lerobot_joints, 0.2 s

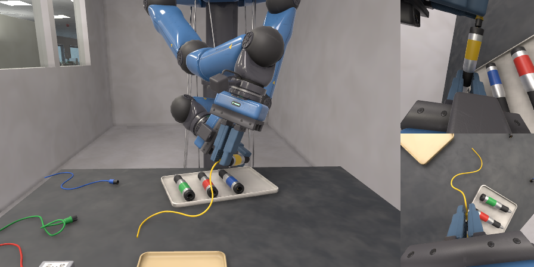R joints -30 52 47 -21 -103 -127, 651 26 972, 12 -34 -93, -47 -85 25, 10. L joints -43 14 85 -66 -95 12, 541 68 937, 60 69 -41, 0 -52 -86, 19. Torso joints 693. Camera 1213 42 1158, -97 -10 -24, -10 99 -1
{"right_j1.pos": -30.2, "right_j2.pos": 52.5, "right_j3.pos": 47.0, "right_j4.pos": -21.0, "right_j5.pos": -102.6, "right_j6.pos": -127.1, "right_grip.pos": 11, "left_j1.pos": -42.6, "left_j2.pos": 14.3, "left_j3.pos": 85.0, "left_j4.pos": -66.2, "left_j5.pos": -95.2, "left_j6.pos": 12.1, "left_grip.pos": 20, "t1.pos": 692.6}

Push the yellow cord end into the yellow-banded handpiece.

{"right_j1.pos": -30.6, "right_j2.pos": 51.8, "right_j3.pos": 48.1, "right_j4.pos": -21.1, "right_j5.pos": -103.1, "right_j6.pos": -126.9, "right_grip.pos": 0, "left_j1.pos": -42.6, "left_j2.pos": 14.3, "left_j3.pos": 85.0, "left_j4.pos": -66.2, "left_j5.pos": -95.2, "left_j6.pos": 12.2, "left_grip.pos": 0, "t1.pos": 692.7}
